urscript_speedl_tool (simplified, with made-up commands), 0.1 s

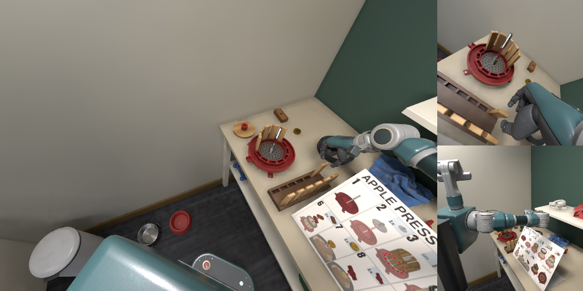R 417 552 343, 6 99 -16, -38 17 91, 18, tips 15 24 124, 15 70 126, 6 44 74, -10 40 66, -22 39 59. Base. Camera 692, 0 80 60, 100 0 0

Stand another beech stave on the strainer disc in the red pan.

speedl(in_tool([0.000, 0.012, 0.064, 0.00, 0.00, 0.00]), a=5)
rq_move(225)
set_thumb([0.000, 0.011, 0.000])
set_index([0.000, -0.010, 0.005])
set_middle([0.000, 0.000, 0.000])
set_ring([0.000, 0.000, 0.000])
set_little([0.000, 0.000, 0.000])
set_base([0.000, 0.000, 0.00])
